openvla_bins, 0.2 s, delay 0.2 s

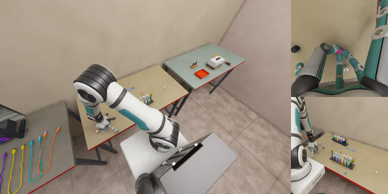R -342 257 848, 0 58 82, -65 62 -44, 11, tips 0 -13 147, 112 -36 130, 8 11 147, -8 11 147, -112 -36 130. Base. Camera 861, 0 -58 -82

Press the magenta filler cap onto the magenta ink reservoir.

129 127 126 128 128 128 0 128 128 128 125 129 131 128 128 128 128 128 128 131 129 130 128 128 128
